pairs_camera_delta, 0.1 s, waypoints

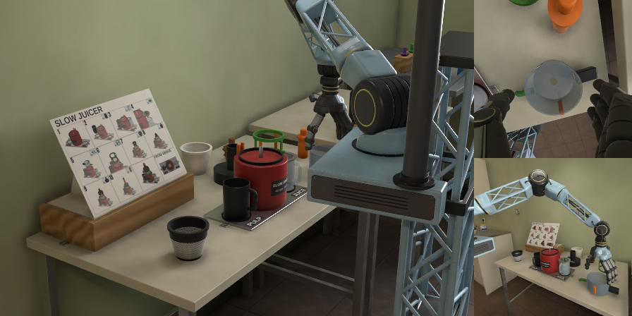R 327 -63 2594, -1 94 34, 83 -18 52, 147, tips 0 -86 175, 30 83 178, 0 84 178, -30 84 178. Base. Camera 957, 0 -94 -35

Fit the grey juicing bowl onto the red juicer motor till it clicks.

position x=+1 y=+8 z=+3 rotation rx=+0.2 ry=-0.7 rz=-0.3 grip=-1 thumb thumb_x=+0 thumb_y=+0 thumb_z=+0 index index_x=+0 index_y=+0 index_z=+0 middle middle_x=+0 middle_y=-1 middle_z=+0 ring ring_x=+0 ring_y=-1 ring_z=+0 | base forward=+0 left=+0 turn_left=+0.0
